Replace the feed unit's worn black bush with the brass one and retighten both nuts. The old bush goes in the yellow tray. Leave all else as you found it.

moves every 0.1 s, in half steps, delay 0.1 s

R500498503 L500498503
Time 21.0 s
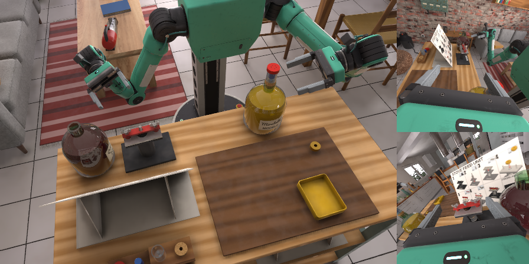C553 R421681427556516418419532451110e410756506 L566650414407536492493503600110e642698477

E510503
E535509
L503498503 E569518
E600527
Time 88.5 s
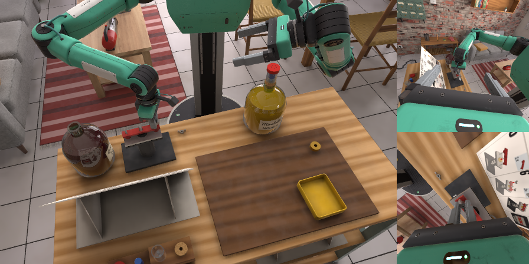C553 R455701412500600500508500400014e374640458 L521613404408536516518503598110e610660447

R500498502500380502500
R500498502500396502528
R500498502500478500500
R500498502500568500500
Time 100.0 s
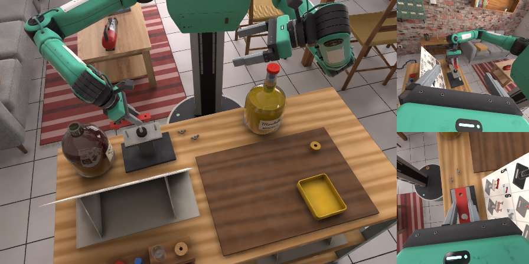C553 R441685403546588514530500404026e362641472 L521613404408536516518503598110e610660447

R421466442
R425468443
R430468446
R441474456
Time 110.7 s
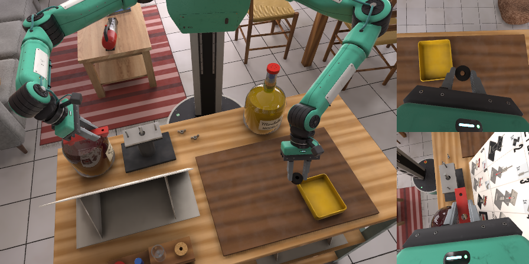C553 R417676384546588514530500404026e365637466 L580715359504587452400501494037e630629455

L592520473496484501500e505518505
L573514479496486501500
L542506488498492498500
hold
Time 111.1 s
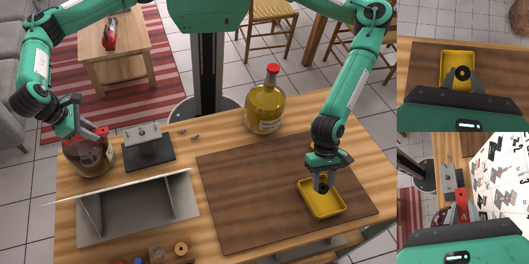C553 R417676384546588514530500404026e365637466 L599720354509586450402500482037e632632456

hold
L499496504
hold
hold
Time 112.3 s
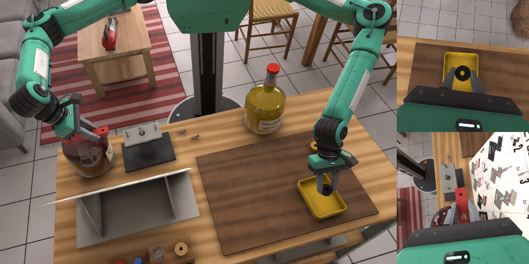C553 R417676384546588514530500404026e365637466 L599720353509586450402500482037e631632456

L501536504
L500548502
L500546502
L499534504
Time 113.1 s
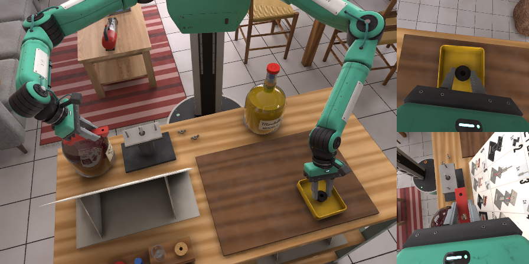C553 R417676384546588514530500404026e365637466 L599733353509586450402500482037e629640454

L500502502
hold
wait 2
L501500504
L501498504
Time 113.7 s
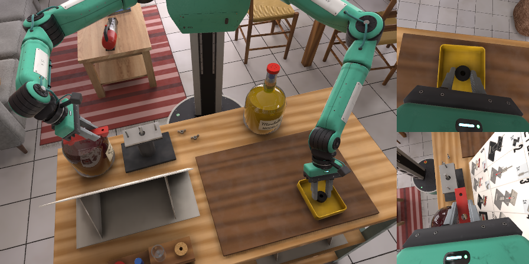C553 R417676384546588514530500404026e366637466 L599733353509586450402500482037e629640454

L500498502500500500509
hold
L500498502500500500517
hold
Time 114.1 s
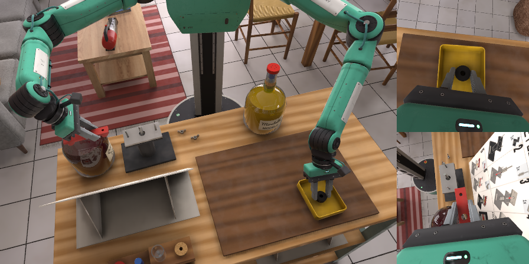C553 R417676384546588514530500404026e365637466 L599733353509586450402500482055e628640454

L501494504
L501476504e500488500
L503454503e505472503
L503442512
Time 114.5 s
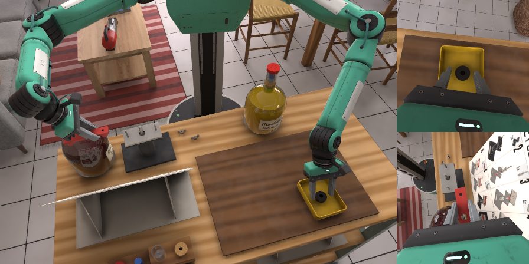C553 R417676384546588514530500404026e365637466 L599729353509586450402500482054e630637455

L504444526500498500500
L511456557500496500500
L516472589500494500500
Re506500490 L518482607500492500500e559482558
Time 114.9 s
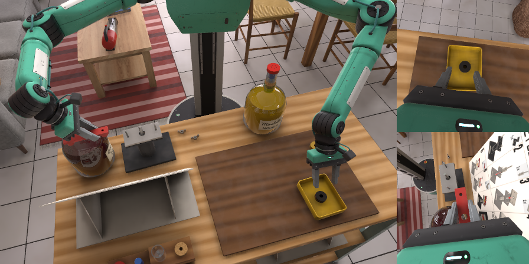C553 R417676384546588514530500404026e365637466 L600720365511586450402501480054e639631463

L519488609500492502500e553484560
L518498607500494502500
L518506607500494500500
L515516603500492500500
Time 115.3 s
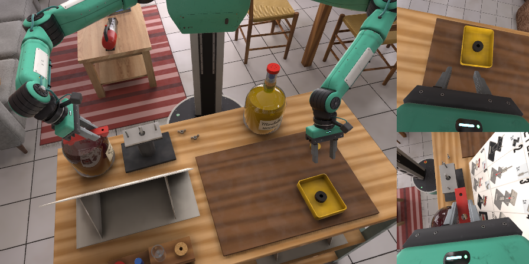C553 R417676384546588514530500404026e366637466 L604719387513586450403500475054e651629477

L516520597502492500500e532512552
L514518579e523506540
L509512555500496500500e517504529
L505506530e507504513
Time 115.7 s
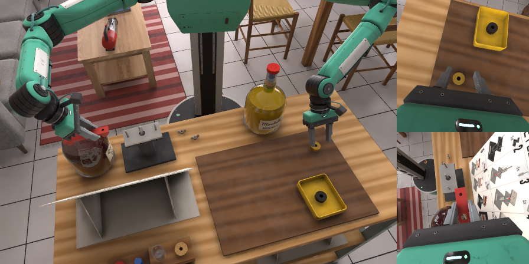C553 R417675384546588514530500404026e366636466 L606723404515586451404500471054e657631488

L501502512
L498498502
hold
hold
hold
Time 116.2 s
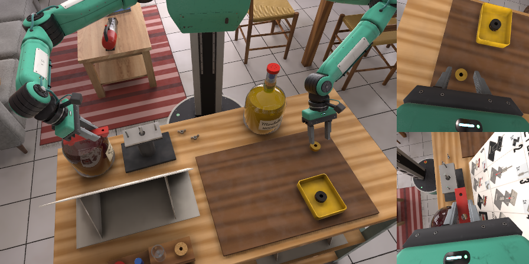C553 R417676384546588514530500404026e366637466 L606723405515586451405500470054e657632488

hold
L499516504
L500534508
L499542506
L501538504
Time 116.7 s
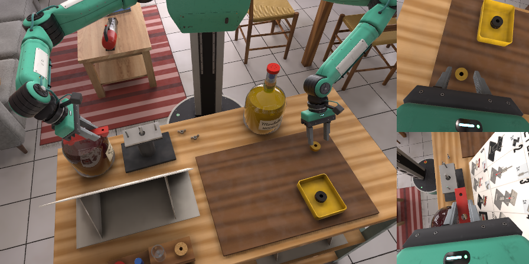C553 R417676384546588514530500404026e366637466 L606728406515586452405500470054e656634487

L501534504e490512482
L499528504e490508482
L498516502
hold
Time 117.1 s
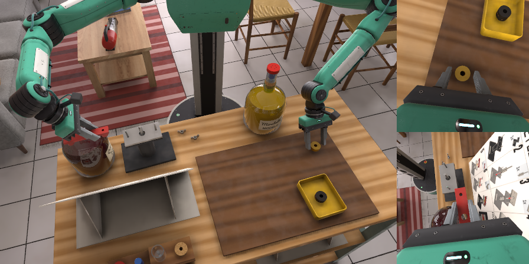C553 R417676384546588514530500404026e366637466 L606735406515586451405500470054e655636485

hold
L501498504500500500460
L501498504500500500460
L500498502500500500460
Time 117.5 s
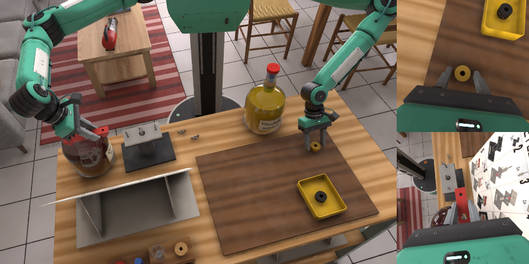C553 R417676384546588514530500404026e366637466 L606735406515586451405500470039e655636485

L500498502500500500490
L500498502500500500490
L500498502500500500490
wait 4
L500474500
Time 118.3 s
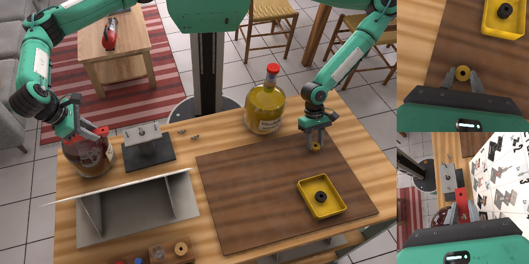C553 R417676384546588514530500404026e366637466 L606735406515586452405500470037e655636485

L493450497500502500500
L473430490502508500500
L448422481502512500500e487464478
L432418472504516499500e477460460
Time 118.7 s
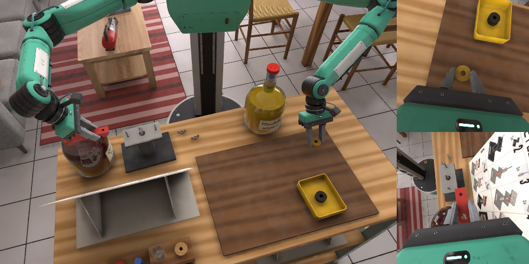C553 R417675384546588514530500404026e366637466 L601722404513587452403500475037e655631484

L425420470504518501500e471460455
L423424470504518501500
L424422472504518501500
L422424473502518500500
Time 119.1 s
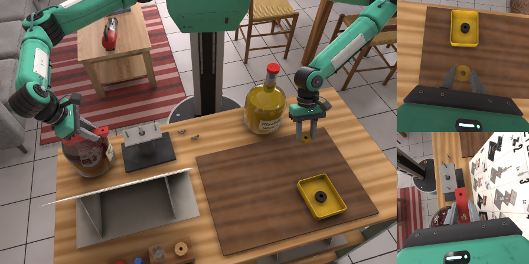C553 R417676384546588514530500404026e366636466 L585706397506588454401501488037e649623476

L418428474502520500500e456462451
L413436477502520502500e449462448
L405442479502520502500
L400452484502520502500
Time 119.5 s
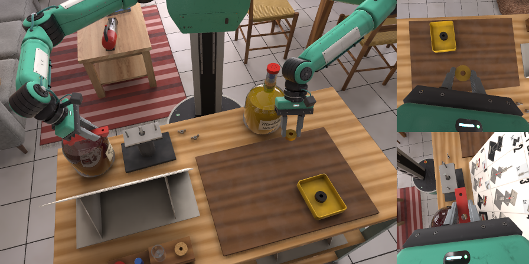C553 R417676384546588514530500404026e366637466 L566693391500589455400501503037e639615465

L397462489500520502500
L391472492500520502500e430480444
L388480497500520500500
L389488499500520500500
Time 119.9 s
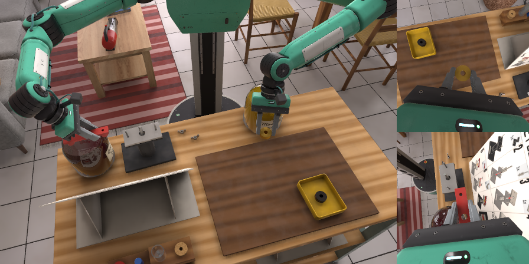C553 R417676384546588514530500404026e366637466 L543687388493590457402501518037e625611454

L388496503500520502500
L390496503498520502500e419504453
L390498505498518502500e418502457
L389496507498518502500e419508461
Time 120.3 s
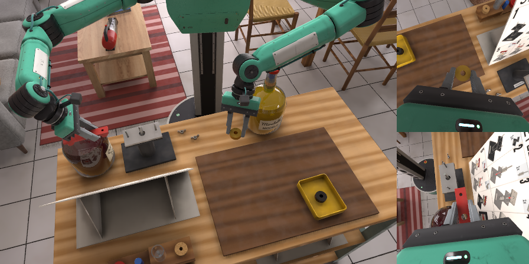C553 R417676384546588514530500404026e365637466 L519686388486590458405500531037e609611444

L391498507498520502500e418510465
L391498509498520502500e417510470
L390498513498520502500e414512473
L391500519497518503500e415514476
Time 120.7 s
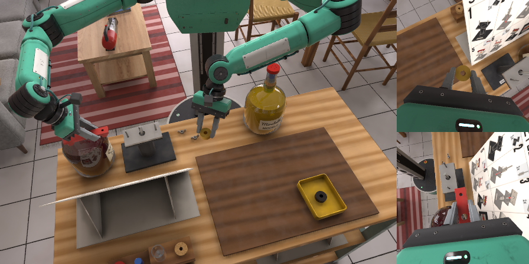C553 R416676384546588514530500404026e365637466 L494687389480589460411499545037e591613438

L392502523497518503500e414514481
L392504529497520503500e419516486
L393504535497520503500e415520489
L398506538497518503500e416520493
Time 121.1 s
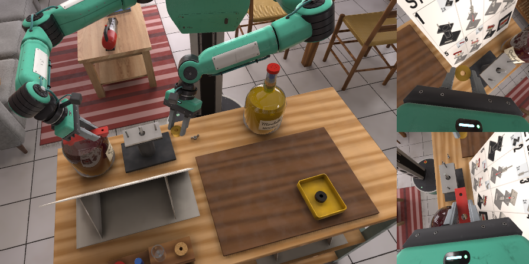C553 R416676384546588514530500404026e365637466 L471688394473588462418499557037e573616434

L399506542497518503500e417518496
L404506545497518503500e420520500
L409506543495518503500e423518503
L426506535495514503500
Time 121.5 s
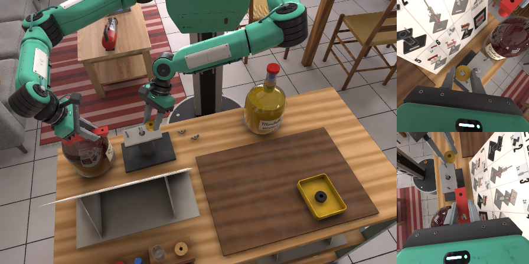C553 R416676384546588514530500404026e366637466 L449690402467587464426500567037e557619434

L449502526497510503500
L475498516
hold
hold
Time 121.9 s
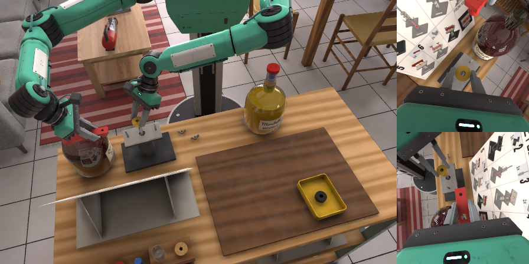C553 R416676384546588514530500404026e366637466 L442691406464586464429500571037e551620435

L503498503
hold
hold
hold
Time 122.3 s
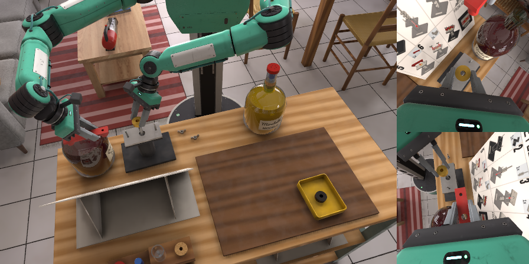C553 R416676384546588514530500404026e366637466 L442691406464586464429500571037e551620435

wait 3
L505496503
L507496503
hold
hold
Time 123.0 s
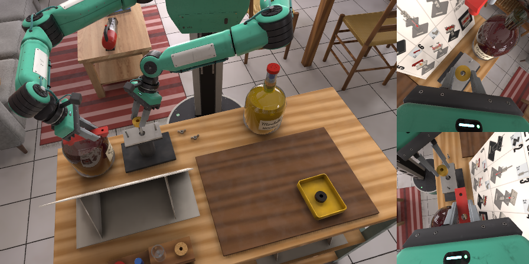C553 R416676384546588514530500404026e366637466 L442691406464586464429500571037e551620435

hold
L501506504
L503516503
L503520503
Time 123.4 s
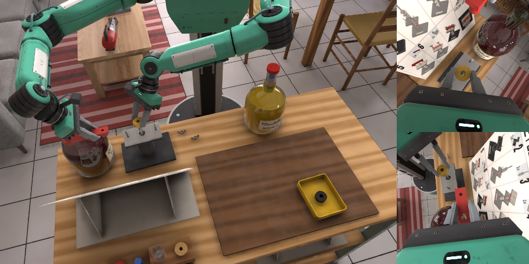C553 R416676384546588514530500404026e366637466 L442693406464586464429500571037e551621435

L502516502
hold
L503500503
hold
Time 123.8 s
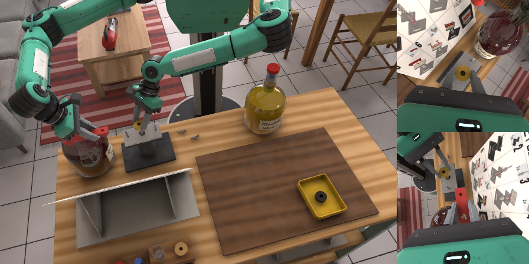C553 R416676384546588514530500404026e366637466 L442696406464586464429500571037e551622435

hold
L503512503
L503528503
L503536503
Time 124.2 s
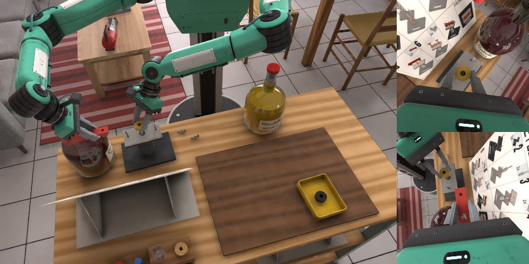C553 R416676384546588514530500404026e366637466 L442699406464586464429500571037e550624434

L502532502
L501524504
L501516504
L503506503
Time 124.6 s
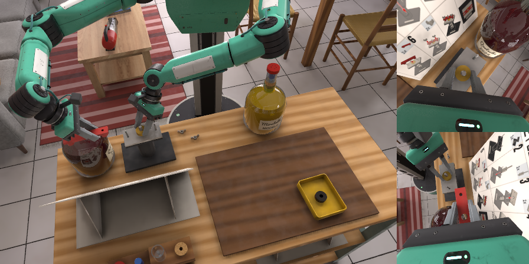C553 R416676384546588514530500404026e366637466 L442705406464586464429500571037e550628434

hold
hold
L503502503
L503506503
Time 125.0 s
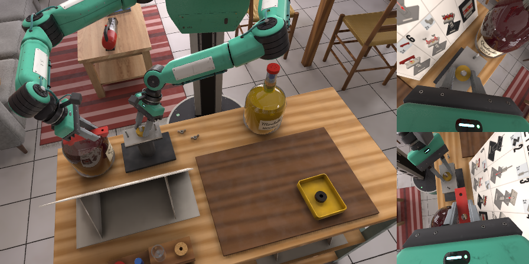C553 R416676384546588514530500404026e366637466 L442706406464586464429500571037e550629434

hold
L502500502500500500517
hold
hold
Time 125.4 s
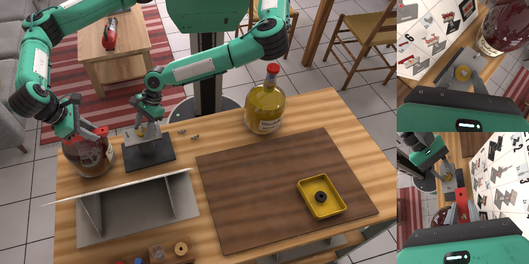C553 R416676384546588514530500404026e366637466 L442707406464586464429500571054e549629434

hold
L503494503
L503476503
L502456502e502472502
L504442501
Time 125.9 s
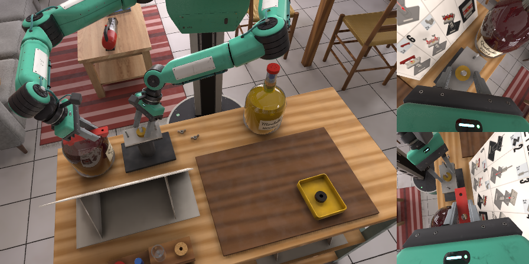C553 R416676384546588514530500404026e366637466 L442702406464586464429500571054e550626434

R506496507 L513440501500500500506
R521506518 L545448498497500497500
R540516530 L579458494495498495506
R560526546 L599466492495498495500
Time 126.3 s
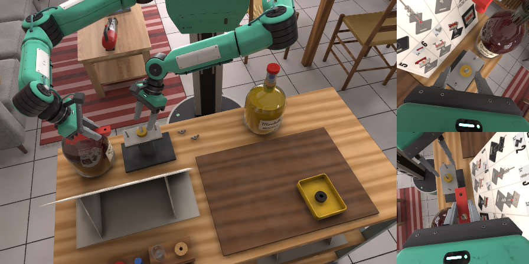C553 R420678387546588514530500404026e364638468 L451692405466586462429503570066e558618434

R572532555 L606470490494498493506e582466502
R577536560 L609474485494498493500e581466506
R575536561 L606478480494496493507e582472510
R575538561 L605486468494496491500e576484511
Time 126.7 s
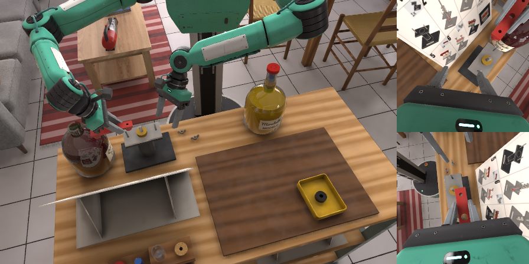C553 R436686399546588514529500404026e362641472 L473686402471586458428509569079e577611435

R573534557 L601494456494498491506e571490513
R560528548 L594502444494498491500
R548520538 L588510435494498491506
R526510523 L578518427494496493500
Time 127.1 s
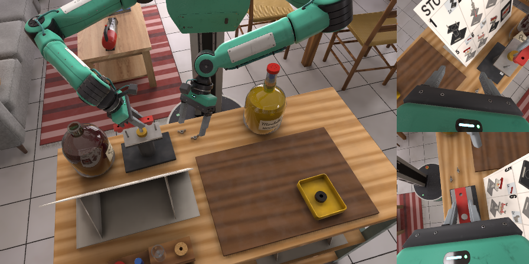C553 R449693409546588514529500404026e362644472 L493686390477585454428517567091e591610438

L570520420494496493506
L566524421494498493500e516518500
L561524426494498493503
L550518439495498495500
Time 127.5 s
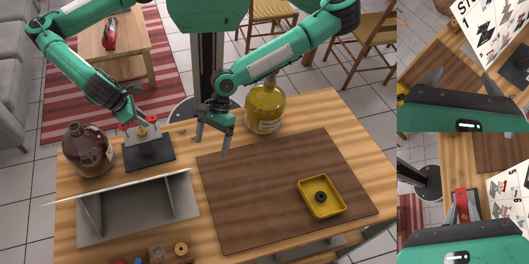C553 R449693410546588514529500404026e362644472 L507692373482585450427522565100e596613439

L537512457495498497500
L522504479
hold
hold
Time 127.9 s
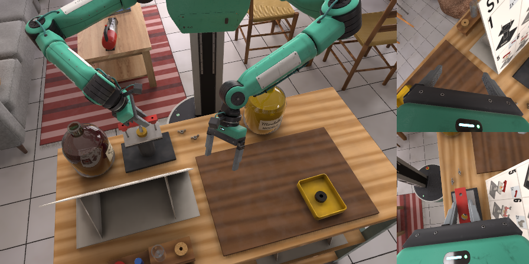C553 R449693410546588514530500404026e362644472 L512694367483584448427525564100e597616439

hold
R502496502 L500498502
hold
R504496501
R504496501
